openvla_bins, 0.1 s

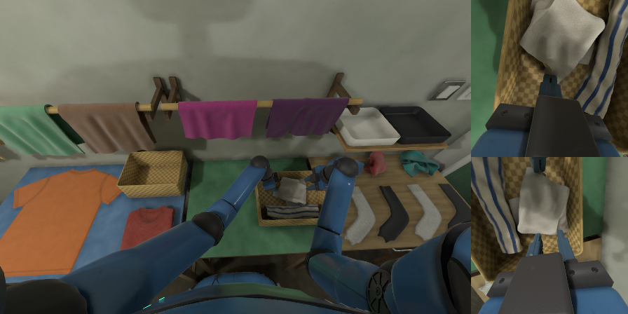R 333 123 819, -19 38 90, -5 -92 38, 32. L 185 153 878, 40 55 74, 9 78 -62, 2. Base. Head -3 52. Camera 1604, 0 -62 -78

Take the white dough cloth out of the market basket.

121 124 133 122 125 130 78 128 128 128 128 128 128 0 128 128 128 128 128
